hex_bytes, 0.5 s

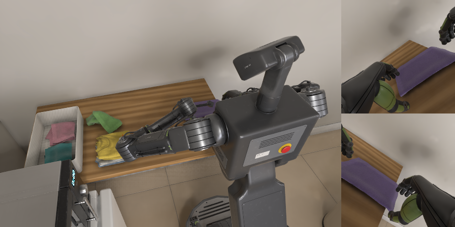R 267 904 953, -19 97 16, -26 -21 94, 53, tips 15 13 125, 21 80 125, 4 80 125, -12 81 121, -27 83 110. L 70 898 903, 10 98 19, 12 18 -98, 72, tips 15 -4 125, 21 -90 126, 4 -90 126, -12 -91 122, -27 -91 109. Base. Camera 1863, -2 71 71, 100 3 0

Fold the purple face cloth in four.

7168D26CC87379F6F674B8008008008008008008008008008008008008008008008E47677356797C5B413EC8008008008008008008008008008008008007F97F77FF800800800
